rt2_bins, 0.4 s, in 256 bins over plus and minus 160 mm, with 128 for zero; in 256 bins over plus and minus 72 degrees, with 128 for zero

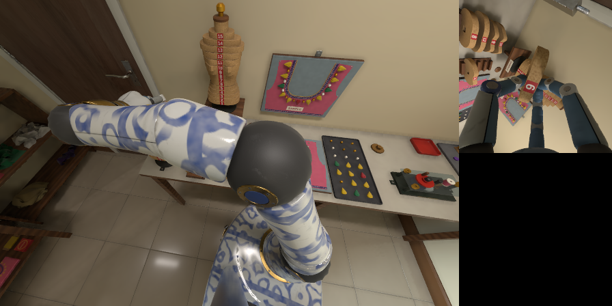R 304 523 410, 84 15 -53, 51 14 85, 11, tips 0 -24 147, 8 5 145, -3 7 141. Base. Camera 5 174 744, 50 18 -84, 33 -94 0

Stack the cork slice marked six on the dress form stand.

0 117 179 146 135 100 127 242 128 129 128 128 128 128 128 127 129 128 128 128
